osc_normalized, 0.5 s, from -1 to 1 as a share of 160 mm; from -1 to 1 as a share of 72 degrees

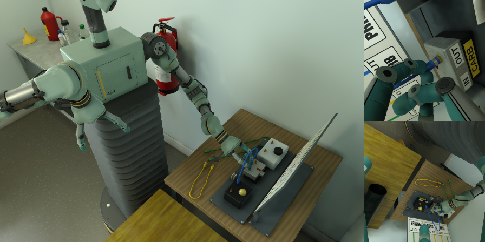R 338 -186 1278, -15 22 -96, -20 95 25, 142, tips 0 -82 147, 71 41 147, -71 41 147. L 568 310 895, 88 16 -46, -44 -14 -89, 14, tips 0 -29 102, 9 0 145, -8 0 145. Base. Camera 1003 -361 1890, -58 43 -69, 63 78 -4

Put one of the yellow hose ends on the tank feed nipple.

[0.000, 0.000, 0.000, 0.000, 0.000, 0.000, -1.00, 0.000, 0.000, 0.000, 0.000, 0.000, 0.000, 0.000, 0.000, 0.000, 0.000, 0.000, 0.000, 0.000, 0.000, 0.000, 0.50, 0.000, 0.000, 0.000, 0.129, -0.065, 0.047, -0.133, -0.072, 0.050, 0.000, 0.000, 0.000]
